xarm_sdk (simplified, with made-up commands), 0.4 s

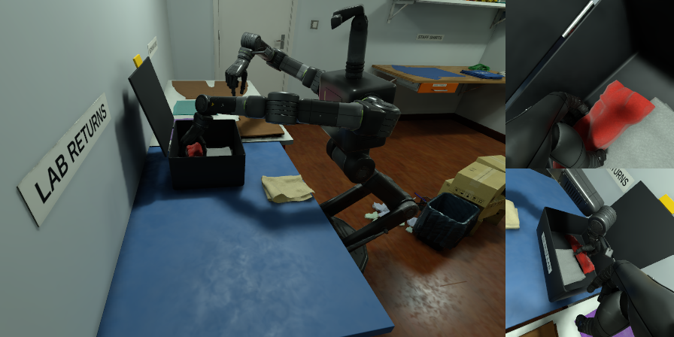R 459 -212 242, 0 0 -100, 71 71 0, 24, tips 15 20 124, 15 74 126, 7 43 74, -10 40 66, -22 39 60. L 651 -5 43, -24 11 -97, -97 4 24, 53, tips 16 -15 125, 21 -83 125, 4 -83 125, -13 -81 122, -28 -79 109. Base. Camera 621 927 577, -18 -83 -53, -98 18 5
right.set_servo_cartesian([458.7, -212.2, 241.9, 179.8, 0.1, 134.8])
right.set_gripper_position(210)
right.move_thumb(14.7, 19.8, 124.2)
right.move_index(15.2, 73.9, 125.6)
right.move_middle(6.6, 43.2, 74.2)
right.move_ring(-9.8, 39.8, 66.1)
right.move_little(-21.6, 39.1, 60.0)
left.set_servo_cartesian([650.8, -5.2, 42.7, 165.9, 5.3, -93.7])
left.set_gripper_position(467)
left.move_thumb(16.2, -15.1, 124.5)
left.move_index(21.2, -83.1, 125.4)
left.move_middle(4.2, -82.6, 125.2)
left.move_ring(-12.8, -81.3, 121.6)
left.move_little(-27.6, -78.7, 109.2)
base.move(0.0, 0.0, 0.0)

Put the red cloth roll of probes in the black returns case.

right.set_servo_cartesian([458.4, -212.0, 242.1, 179.8, 0.1, 134.8])
right.set_gripper_position(211)
right.move_thumb(14.8, 19.6, 124.2)
right.move_index(15.2, 73.4, 125.6)
right.move_middle(6.5, 43.1, 74.3)
right.move_ring(-9.9, 39.8, 65.5)
right.move_little(-21.3, 38.8, 59.3)
left.set_servo_cartesian([661.1, -4.3, 37.8, 171.6, 4.5, -92.7])
left.set_gripper_position(337)
left.move_thumb(16.7, -36.3, 120.5)
left.move_index(20.9, -70.0, 124.4)
left.move_middle(4.3, -77.2, 124.5)
left.move_ring(-12.7, -78.8, 121.4)
left.move_little(-27.5, -78.9, 109.2)
base.move(-0.1, 0.1, 0.0)
